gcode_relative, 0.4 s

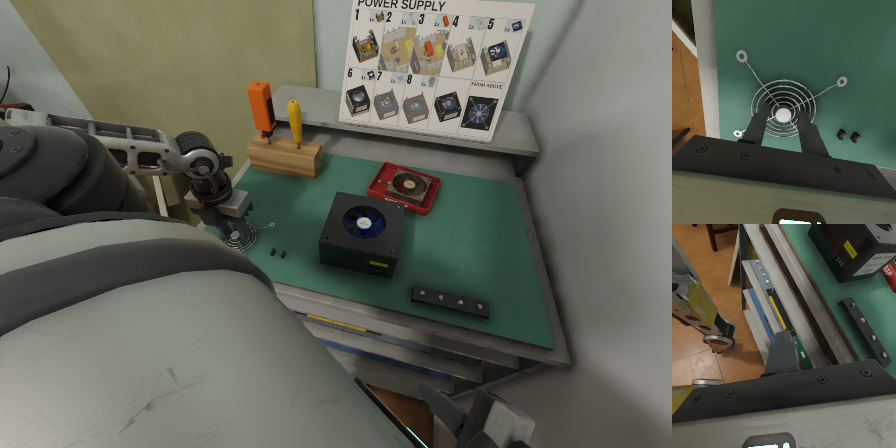R 231 -13 29, 17 76 -63, 86 20 47, 0. L 196 465 34, 0 0 -100, 49 -87 0, 40. Base. Head 44 51. Camera 95 53 506, 45 44 -78, 69 -72 0

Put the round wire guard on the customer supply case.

T1 G91 G1 X0.0 Y0.0 Z0.0 A0.0 B0.0 C0.0 S0.1
T2 G91 G1 X0.2 Y0.1 Z2.7 A0.0 B0.0 C0.0 S0.0
